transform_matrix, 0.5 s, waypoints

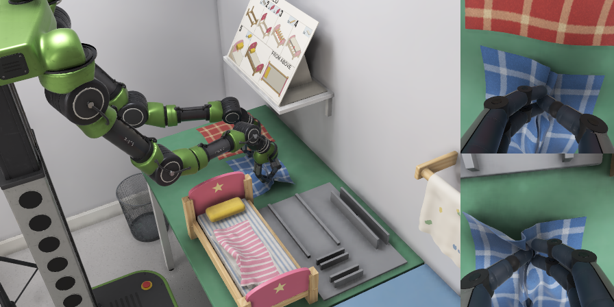R 650 -64 34, -2 0 -100, -100 -1 2, 0, tips 0 -15 142, 12 1 143, -12 -1 144. L 663 94 34, -1 0 -100, 100 1 -1, 0, tips 0 8 142, 12 3 143, -12 4 144. Base. Camera 28 -1399 1292, 27 74 -61, 91 -40 -8
right matrix: 0.014 -1.000 -0.023 0.650 -1.000 -0.014 0.001 -0.064 -0.001 0.023 -1.000 0.034; gripper: 0.000; thumb: 0.000 -0.015 0.142; index: 0.012 0.001 0.143; middle: -0.012 -0.001 0.144
left matrix: -0.010 1.000 -0.014 0.663 1.000 0.010 0.002 0.094 0.002 -0.014 -1.000 0.034; gripper: 0.000; thumb: 0.000 0.008 0.142; index: 0.012 0.003 0.143; middle: -0.012 0.004 0.144
base: 0.000 0.000 0.000

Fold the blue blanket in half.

right matrix: 0.014 -1.000 -0.022 0.649 -1.000 -0.014 0.000 -0.063 0.000 0.022 -1.000 0.036; thumb: 0.000 0.001 0.135; index: 0.012 -0.007 0.138; middle: -0.012 -0.014 0.137
left matrix: -0.010 1.000 -0.015 0.663 1.000 0.010 0.002 0.094 0.002 -0.015 -1.000 0.036; thumb: 0.000 0.010 0.142; index: 0.012 -0.001 0.144; middle: -0.012 -0.001 0.144
